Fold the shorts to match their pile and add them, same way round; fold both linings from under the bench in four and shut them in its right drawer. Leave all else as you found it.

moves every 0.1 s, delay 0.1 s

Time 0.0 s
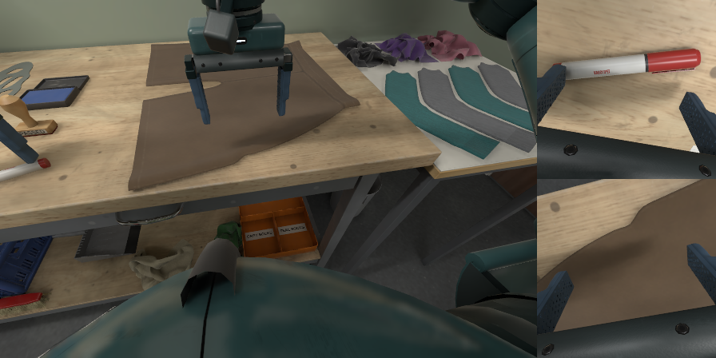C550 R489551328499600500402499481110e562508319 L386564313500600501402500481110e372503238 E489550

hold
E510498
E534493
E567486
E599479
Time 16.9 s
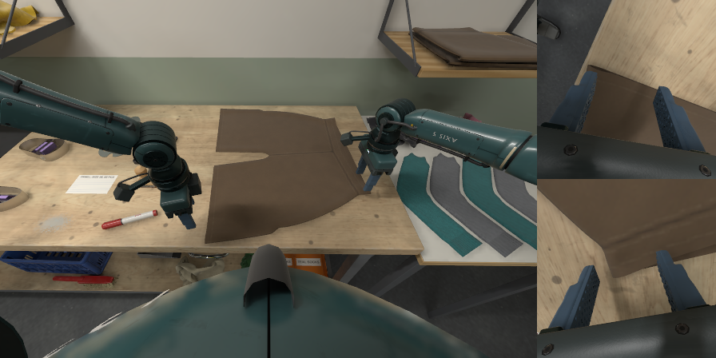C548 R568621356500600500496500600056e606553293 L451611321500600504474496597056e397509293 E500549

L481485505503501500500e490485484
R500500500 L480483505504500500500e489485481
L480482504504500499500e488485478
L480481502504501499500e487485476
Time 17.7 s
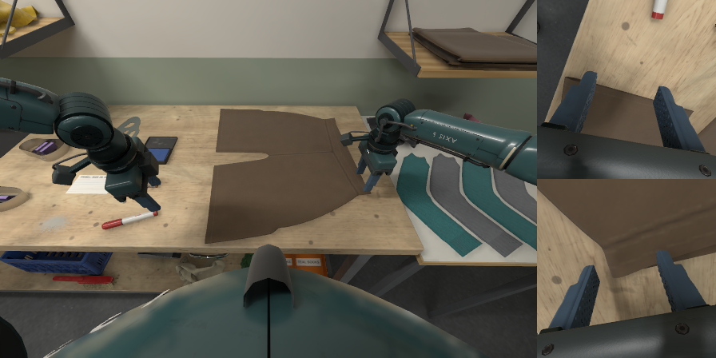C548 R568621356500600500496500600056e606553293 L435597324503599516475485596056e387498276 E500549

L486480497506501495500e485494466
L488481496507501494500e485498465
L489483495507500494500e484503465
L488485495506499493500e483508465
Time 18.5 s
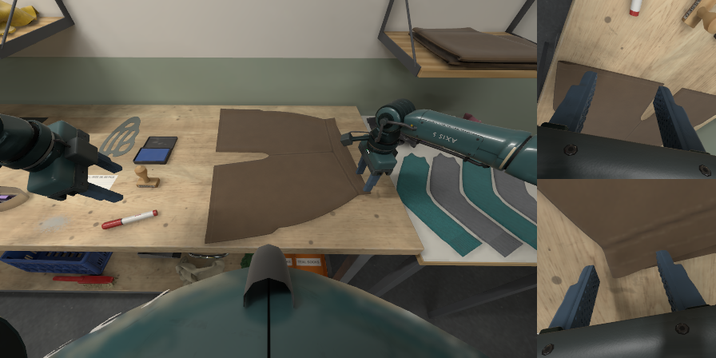C548 R568621356500600500496500600056e606553293 L422583320521591535466474590056e370505242 E500549

L491514494497490491500e484542483
L497519494494490490500e486548490
L505522494492492490500e489549497
L514524495492495491500e493548505
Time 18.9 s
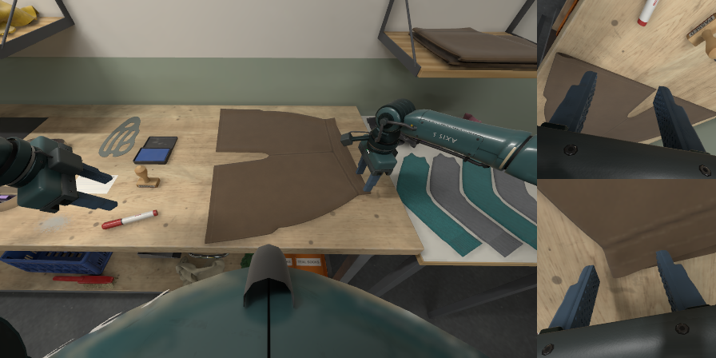C548 R568621356500600500496500600056e606553293 L419589318530589533450485585056e364525237 E500549

L521524497491498492500
Re500501500 L528522498491501494500e500545520
Re500497501 L532519498491503495500e504540525
L536516500492506497500e507536531
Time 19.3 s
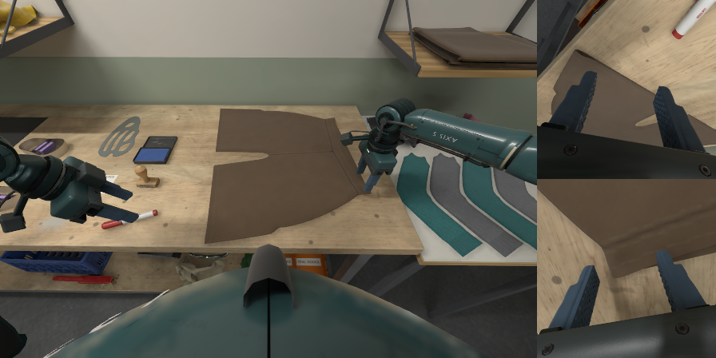C548 R568621356500600500496500600056e606552293 L429599316539589522447502585056e364544245 E500549

L537515499493507499500e510529534
L536511499494508502500e513520538
L534508499495509504500e515516539
L531506499496510505500e516511538
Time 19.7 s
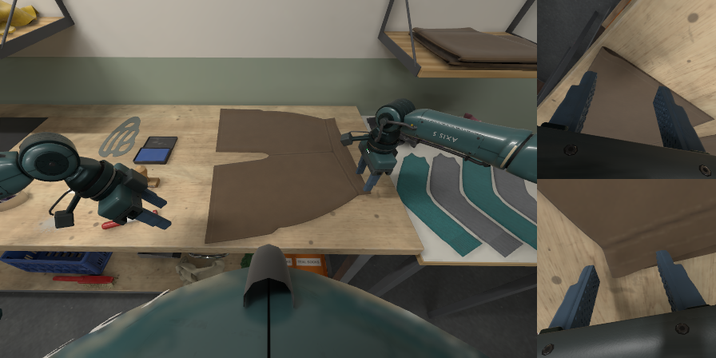C548 R568621356500600500496500600056e606552293 L444605316541591508457512589056e369554261 E500549

L527505498497510507500e517507536
L523504499498510508500e519501536
L520503499499510509500e519496534
L516502500500509510500e519493532
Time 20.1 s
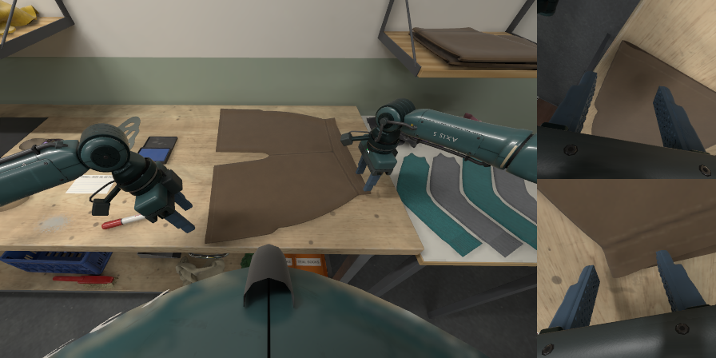C548 R568621356500600500496500600056e606552293 L456607315532595498469512594056e377555277 E500549

L512501501500508511500e518491529
L508500502501507511500e517491525
L506499502502506510500e515489521
L504499502502505509500e514489518
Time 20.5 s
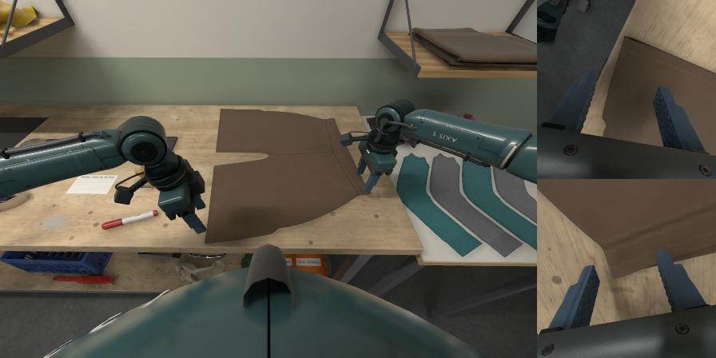C548 R568621356500600500496500600056e606552293 L461608316516599496479507598056e385551288 E500549

L503499503502504508500e512489515
L502499503502503507500
L500499503502503506500e510493510
L500499502502502505500
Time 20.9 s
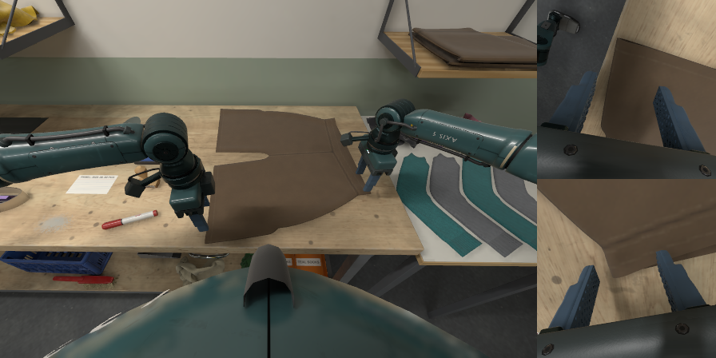C548 R568621356500600500496500600056e606552293 L462607317504600499484502599056e390547294 E500549

L500499501501501503500
hold
hold
R501506500 L502519499500501500500
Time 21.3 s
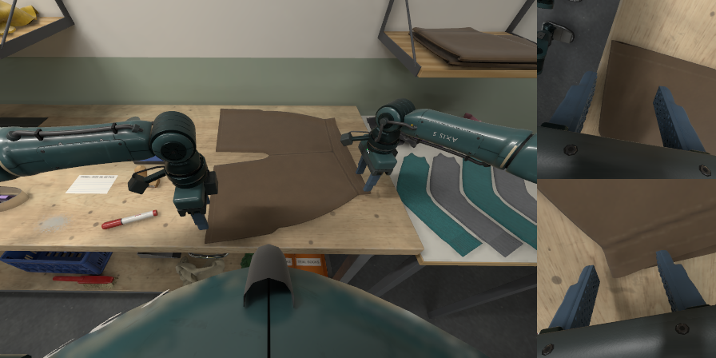C548 R568621356500600500496500600056e606552293 L462607318500600500486500599056e391547295 E500549

R502512500 L503539499e506514502
R502515500 L504547499
R502513501 L503542499
R501508500 L502526499
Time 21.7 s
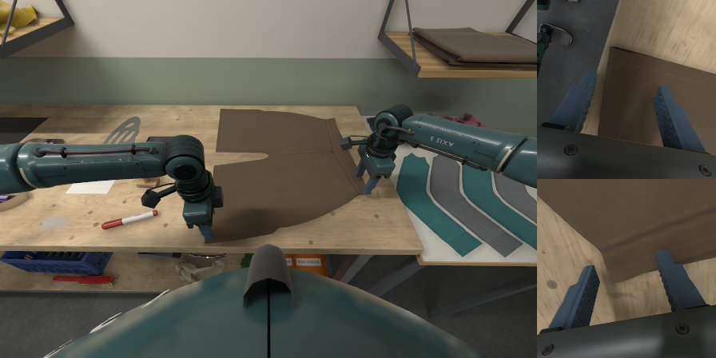C548 R569626356500600500496500600056e605554293 L463623317500600500487500599056e394554295 E500549

L501508500
R500500500500501500500 L500501500
hold
hold
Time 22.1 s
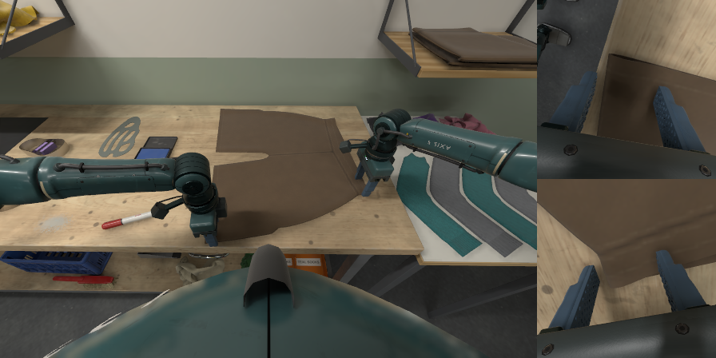C548 R569627356500600500497500600056e605554293 L463627317500600500487500599056e394555295 E500549

R501505499 L500505503
R502510499 L500510506
R502511499 L500510504
R501508500 L500507501
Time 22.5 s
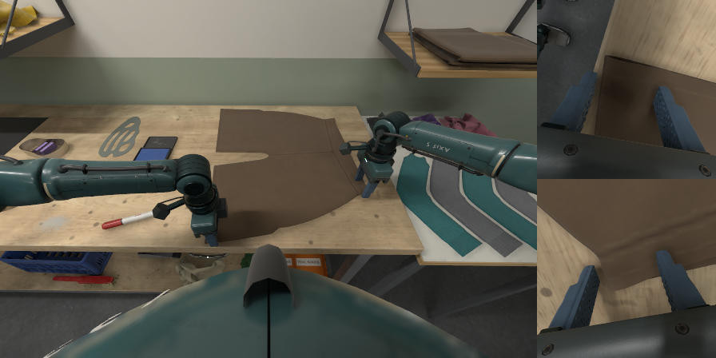C548 R570630356500600500497500600056e605556293 L463630319500600500486500599056e395557295 E500549

R501507499 L500506500
R501508499 L500505500
R501509499 L500505500
hold
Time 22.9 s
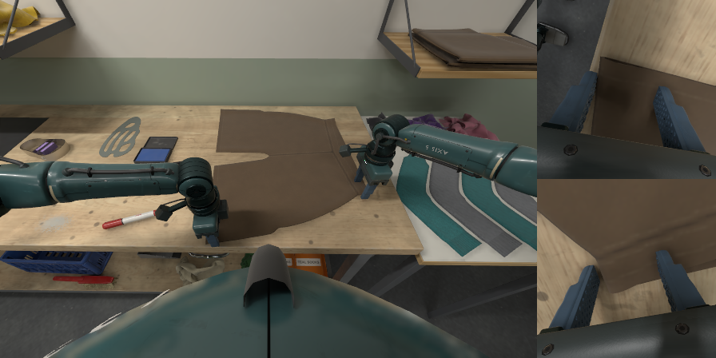C548 R570630356500600501497499600056e605556293 L463631319500600501487499599056e395557296 E500549

hold
R501506499498500500492 L500504500499500501491
R501503499498500500485 L500503500499500501490
L500503500498500500490
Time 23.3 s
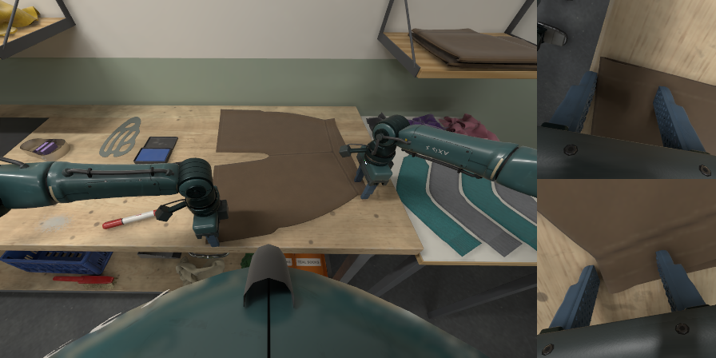C548 R570630356499600502497498600049e605556293 L463631319500600502486498599049e395557296 E500549

L500503498498500500493
R501503497498500499497
R501503498
hold
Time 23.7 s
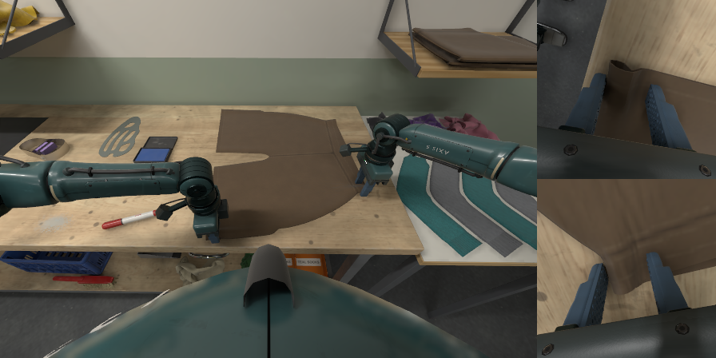C548 R570630356500600501497499600039e605556293 L463631319500600501486499599040e395557296 E500549

hold
R501503498499500500493 L500503498499500500492
hold
hold
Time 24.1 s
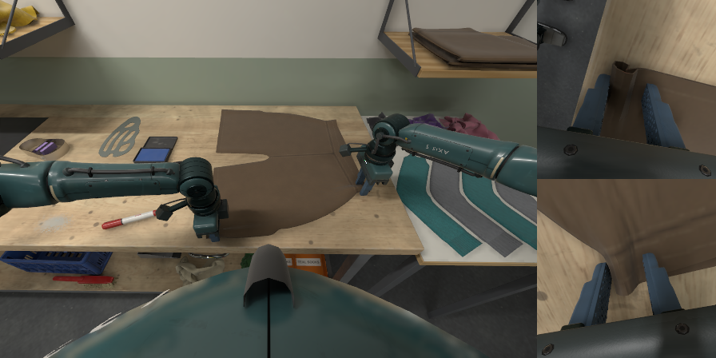C548 R570630356500600501497499600032e605556293 L463631319500600501486499599032e395557296 E500549

hold
R501504499498500500490 L500503498499500500490
R501503499498500500490 L500503498499500500490
hold
hold
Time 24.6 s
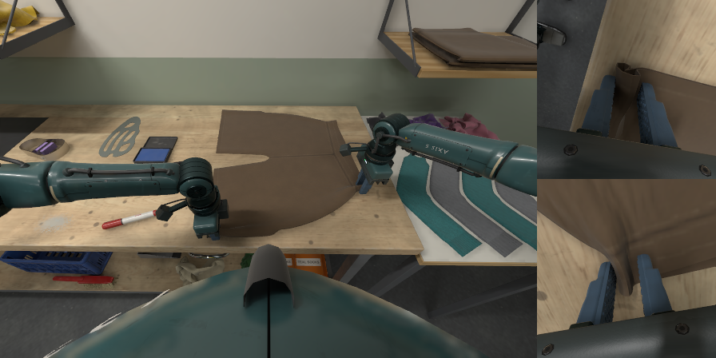C548 R570630356499600500497500600023e605556293 L464631319500600502486498599023e395557296 E500549

R501504498499500499493 L499503498498501500492
hold
hold
hold
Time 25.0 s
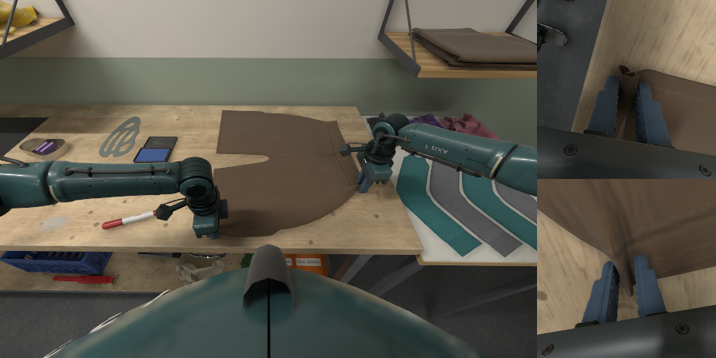C548 R570630356500600500497500600017e605556293 L463631319500600501487499599016e395557296 E500549

R501504498499500500492 L499503498499499501492
R501504498499500500492 L499503498499499501492
L500503499499500500494
R501504498 L500503499499500500494
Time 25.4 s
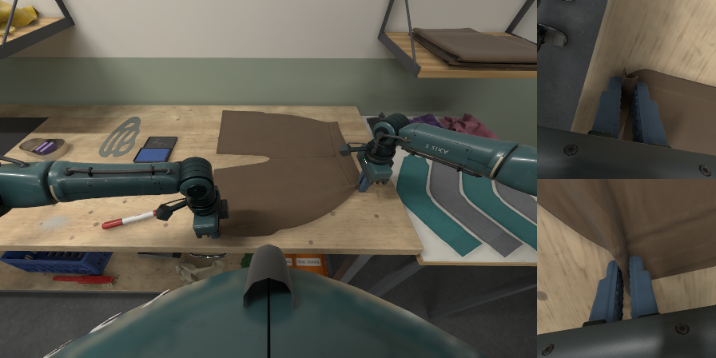C548 R570630356499600501497499600009e605556293 L463631319500600501487499599011e395557296 E500549

L500503498499500500495
L500503498499500500495
hold
hold
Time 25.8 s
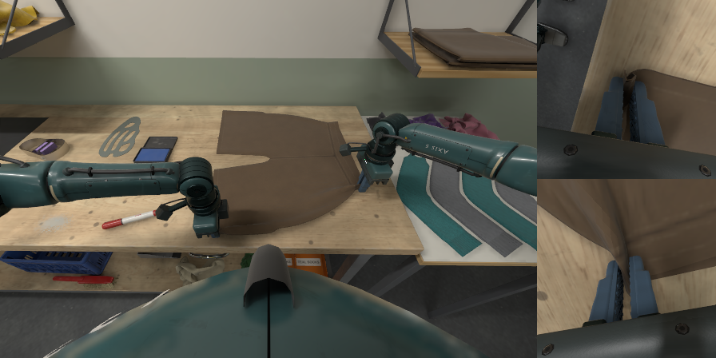C548 R570630356500600500497500600008e605556293 L463631319500600501487499599008e395557296 E500549

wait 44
E493499
E474497
E446494
E414491
E385488
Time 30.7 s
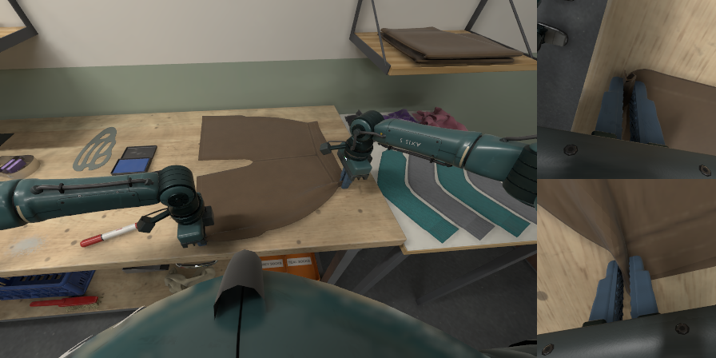C547 R545630367499600500479500598008e592556312 L448631311500600501468499595008e385558275 E489548

E362485
E349484
E345483
E352484
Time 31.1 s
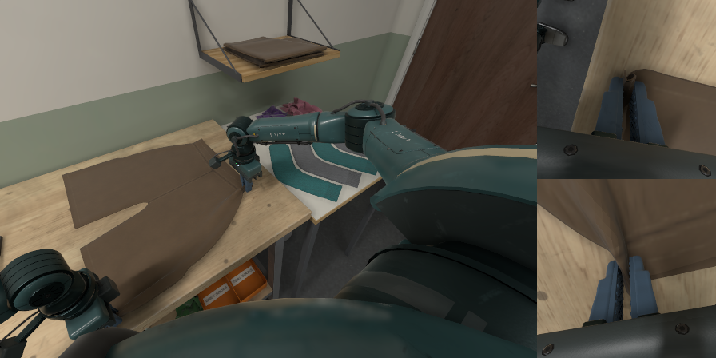C543 R457631368499600500426500567008e527558350 L410633266499600501419499559008e380559200 E454544

E367485
E392488
L501503499 E423492
hold
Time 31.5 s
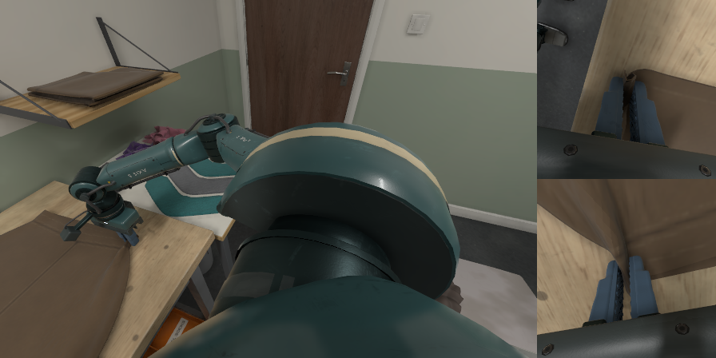C540 R394633330499600500402500522008e464559348 L404634217499600500401499512008e410560145 E424540

hold
hold
hold
hold
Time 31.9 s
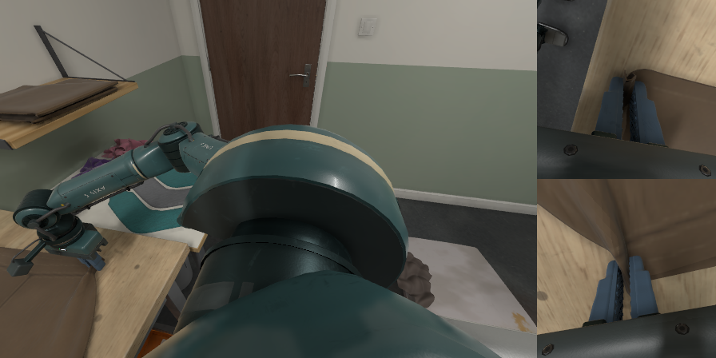C540 R388633322499600500401500515008e457559346 L405634211499600500400499505008e416560140 E420540

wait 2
E502500
E512499
E530499
E553498
E577497
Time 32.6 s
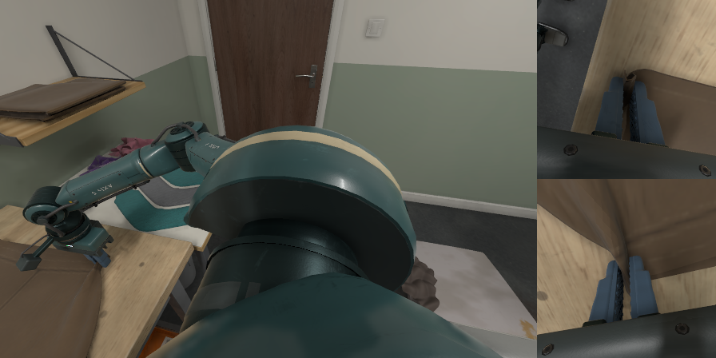C540 R395633330499600500403500522008e465559348 L404634218499600500401499512008e409560146 E425540

E600496
E621496
E640495
E655494
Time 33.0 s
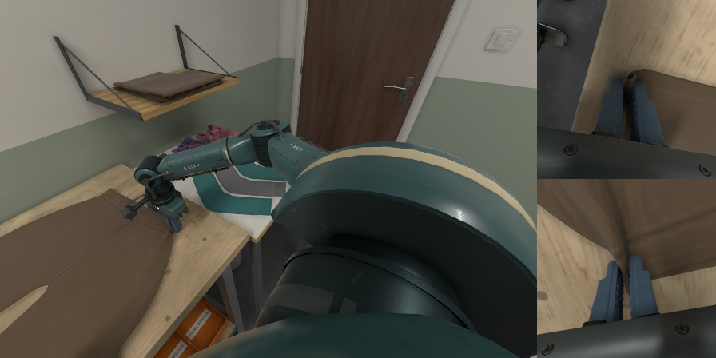C539 R438633360499600500417500556008e509559352 L406634252499600501412499547008e386561183 E445539

E667494
E676494
E681494
E682493
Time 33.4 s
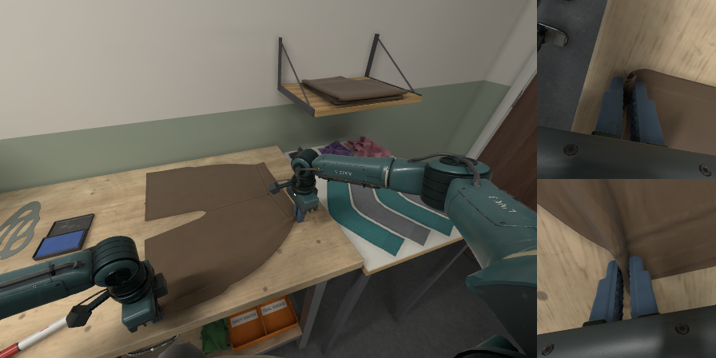C537 R551634363499600500483500598008e595560306 L451635311500600501473499596008e387561278 E492538

E679493
E673494
E663494
E649495
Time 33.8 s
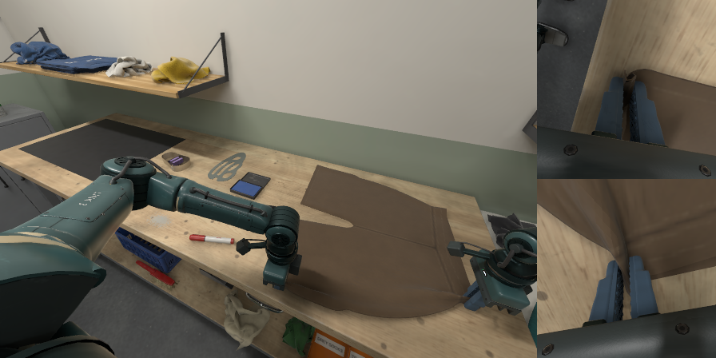C536 R630634287500600501557500582008e621560215 L522635320501600501548499588008e453562342 E536536

E632495
E613496
E591497
E566498
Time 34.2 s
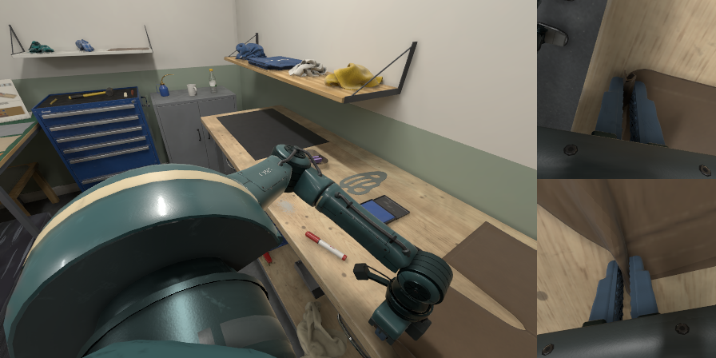C534 R641635207500600501592500539008e595561151 L568636292501600500588499548008e521562348 E569535

E541499
hold
hold
hold
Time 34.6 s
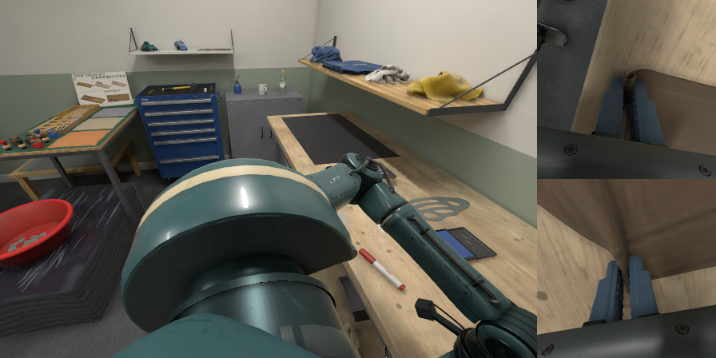C534 R634635181500600501598500521008e579561135 L579636279501600500595499531008e543562341 E579534

hold
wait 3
E491501
E469505
E439511
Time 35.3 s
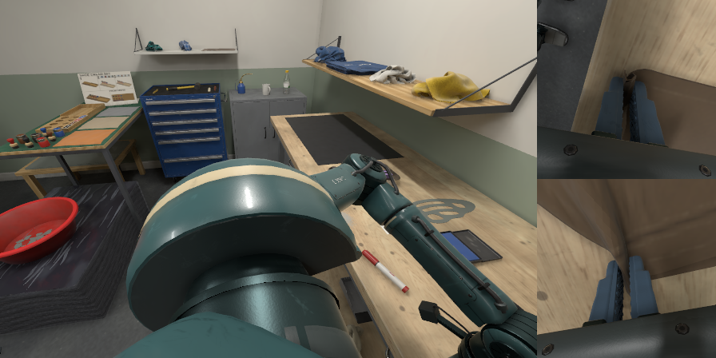C534 R635635183500600501597500523008e580561136 L578636280501600500595499532008e541562342 E579535

E407517
E380521
E359525
E348527
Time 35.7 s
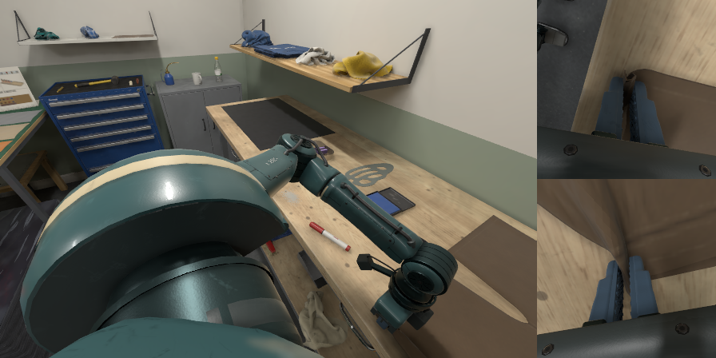C538 R642633241500600501581500559008e610559176 L551634308501600500574499567008e493561350 E555539

E346528
E354526
E372523
E397518
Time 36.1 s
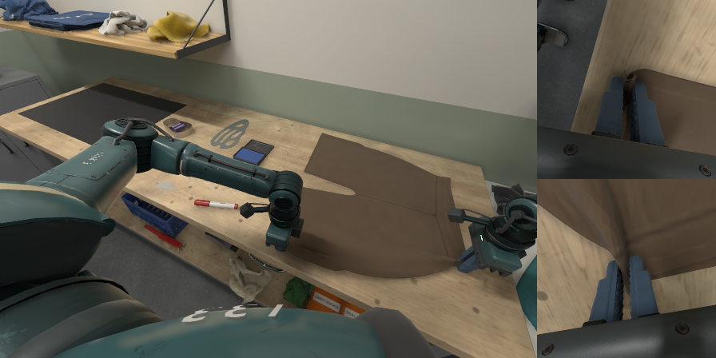C545 R605631327500600501528500596008e619557257 L492632325500600501518499598008e420558323 E518545

E430513
hold
hold
hold
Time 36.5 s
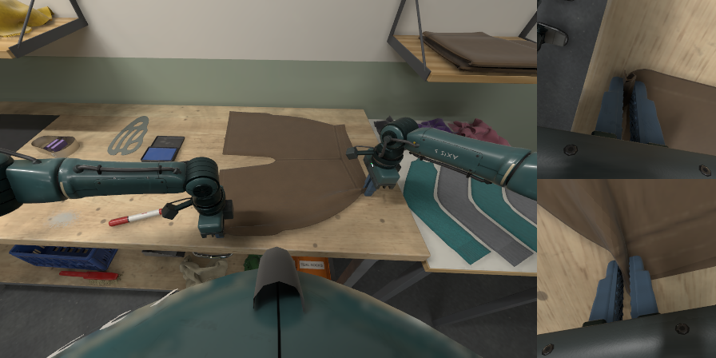C548 R571630355500600500498500600008e606556292 L464631319500600501488499599008e396557297 E501549

hold
hold
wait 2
R501500497 L500499498
R501496496 L499495497
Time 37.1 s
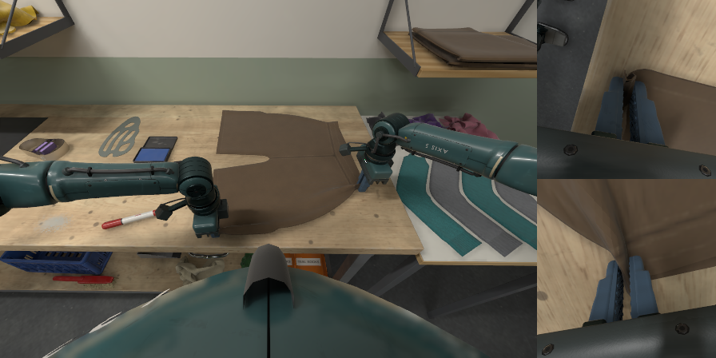C548 R570629356500600500497500600008e605556293 L463630319500600500487500599007e395557295 E500549

R501493497499500500495 L499493497
R501491498500500500500 L500491498
R501491498 L500491498
R500491497 L500490497
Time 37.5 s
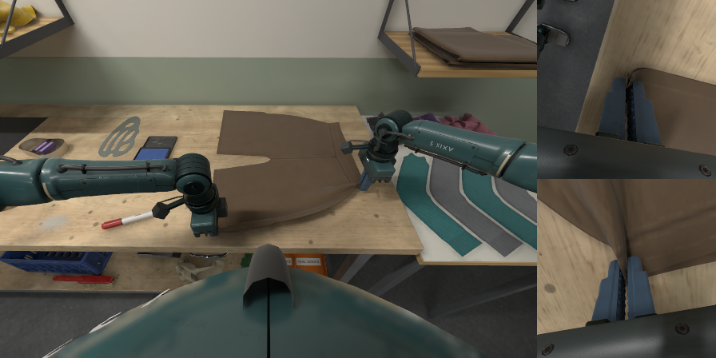C548 R570626354500600500497500600005e607554292 L463627318500600500487500599005e394556295 E500549

R500491492 L500490491500500500490
R500490486 L500490486
R501490483 L499490483
R500491483 L499490482
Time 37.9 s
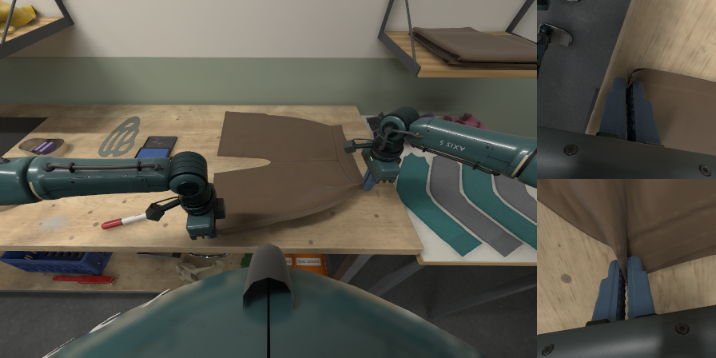C548 R570622349500600500497500600005e611552289 L463622312500600500487500599004e392554294 E500549

R500491483 L500491482
R501491483 L500491483
R501491483 L500490483
R500492484 L500491484e497494499
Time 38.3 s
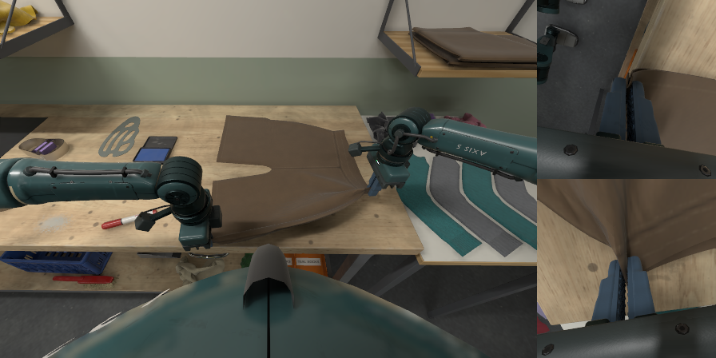C548 R570619343500600500497500600005e614551285 L463619306500600500487500599004e391553293 E500549

R500495490 L499495490
L499498496
R500500500
hold
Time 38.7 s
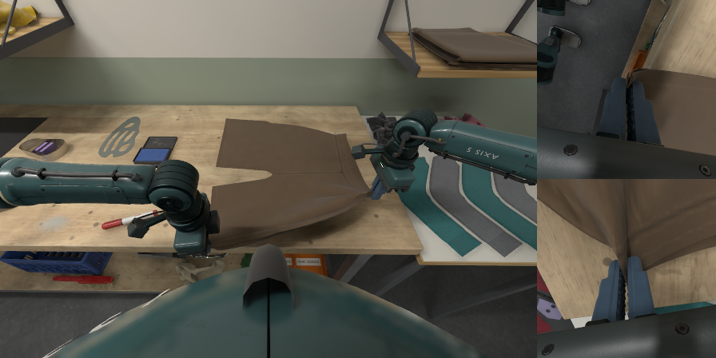C548 R570617339500600500497500600005e616550282 L463617302500600500487500599004e390552292 E500549

hold
B498500500
B489500500
B474500500
B459500500
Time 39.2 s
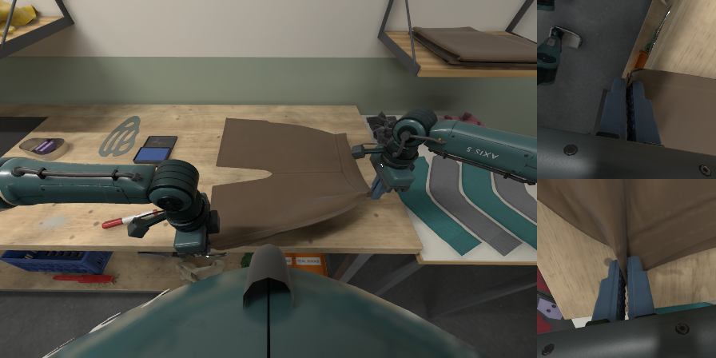C549 R570617339500600499497501600005e616550279 L463617302500600500487500599004e390552289 E500549

B449500500
B444500500
B442500500
B445500500
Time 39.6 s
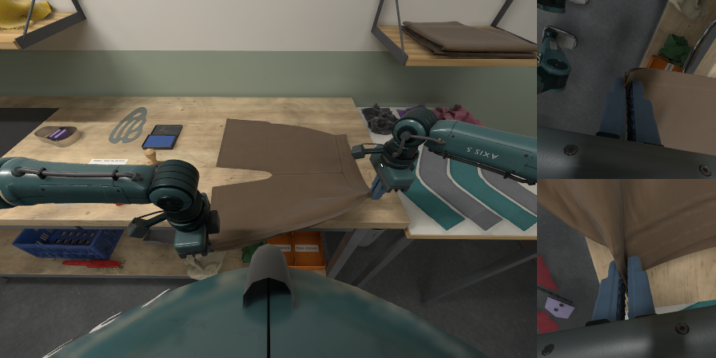C548 R570617339500600500497500600005e616550282 L463617302500600500487500599004e390552293 E500549

B453500500
B464500500
L500501502 B479500500
B493500500
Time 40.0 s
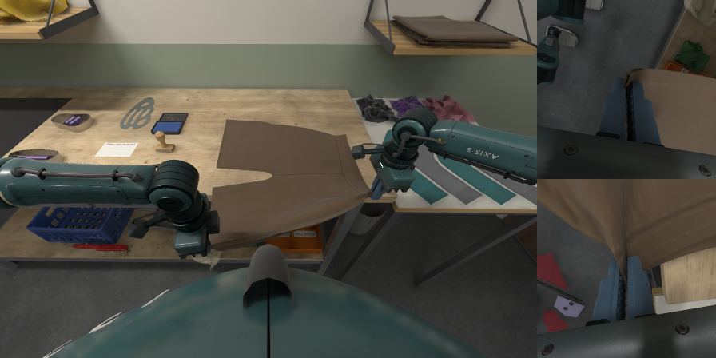C548 R570617339500600500497500600005e616550282 L463617302500600500487500599004e390552293 E500549

hold
hold
hold
hold
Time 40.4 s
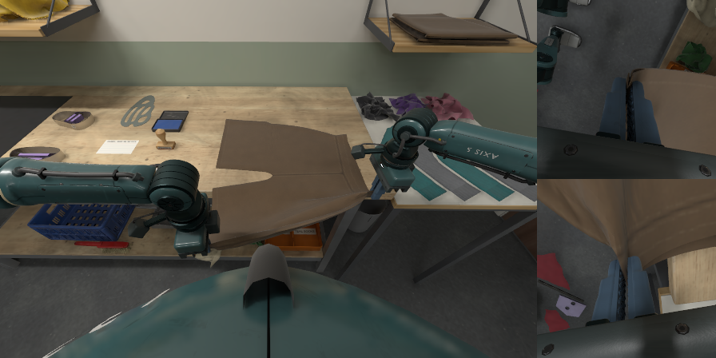C548 R570617339500600500497500600005e616550282 L463617302500600500487500599004e390552292 E500549

hold
hold
R500500500
hold
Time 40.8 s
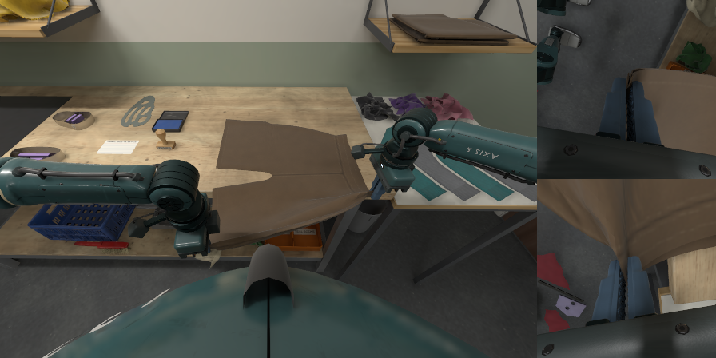C548 R570617339500600500497500600005e616550282 L463617302500600500487500599004e390552293 E500549

R500499500 L500495502
R500497501 L500485507
R500495501 L499478511
R500494501 L499477512
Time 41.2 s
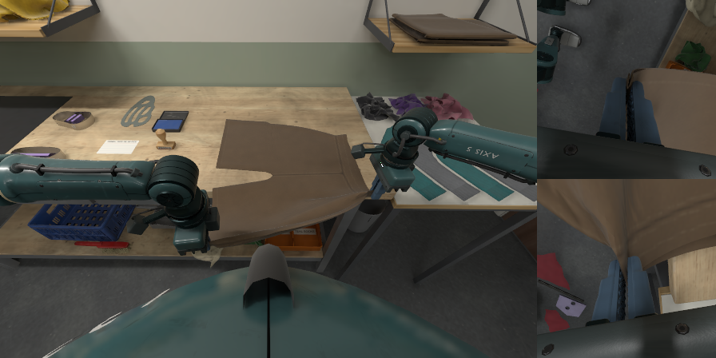C548 R570616339500600500497500600005e616549283 L463613304500600500487500599004e390549293 E500549

R500494501 L499478511
R500495501 L500477511
R500495501 L500476511
R500495501 L499477511
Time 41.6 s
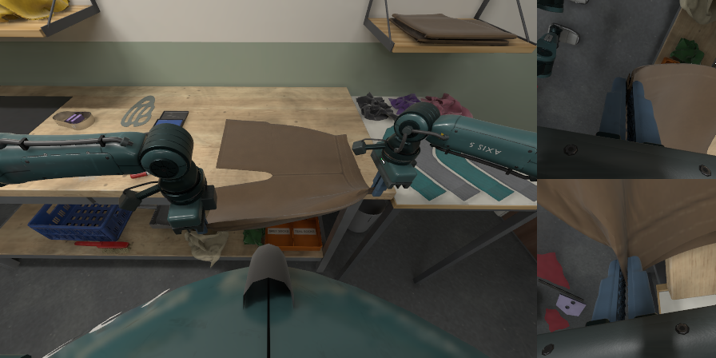C548 R570614340500600500497500600005e616549283 L463603309500600500487500599004e390545294 E500549

R500495501 L499478513
R500495502 L500481515
R499495503 L500483517
R499495503 L499483517
